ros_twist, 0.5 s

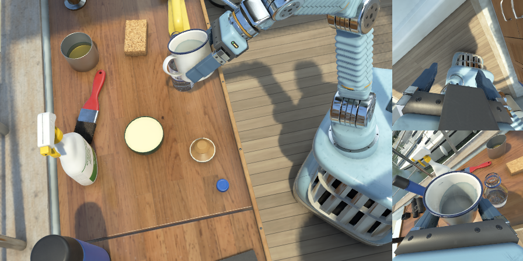R 383 -560 222, 66 -48 -58, -74 -54 -40, 83. L 425 202 87, 0 0 -100, 0 -100 0, 94. Camera 734 -276 919, -29 -25 -92, -56 83 -5

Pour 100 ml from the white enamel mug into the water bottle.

right_twist: {linear: {x: 0.000, y: 0.000, z: 0.000}, angular: {x: 0.00, y: 0.00, z: 0.00}}
right_gripper: {position: 0.073}
left_twist: {linear: {x: 0.000, y: 0.000, z: 0.000}, angular: {x: 0.00, y: 0.00, z: 0.00}}
left_gripper: {position: 0.094}
